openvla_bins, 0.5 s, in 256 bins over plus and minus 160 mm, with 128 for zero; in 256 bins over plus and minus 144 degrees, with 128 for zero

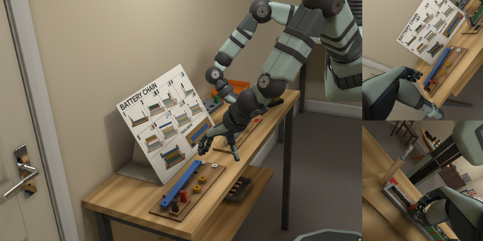R 230 -3 1742, 9 90 42, 87 14 -48, 12, tips 13 27 104, 19 51 105, 5 52 105, -9 36 47. L 109 92 1241, 7 90 43, 82 19 -54, 81, tips 13 10 103, 18 -89 104, 3 -89 105, -11 -90 102. Base. Camera 1623, -7 -90 -43

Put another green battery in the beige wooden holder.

128 130 129 128 128 128 0 127 127 129 128 128 128 128 128 128 128 128 128 128 128 128 128 128 128 255 128 128 128 128 128 128 128 128 128 128 128 128 128 128 128
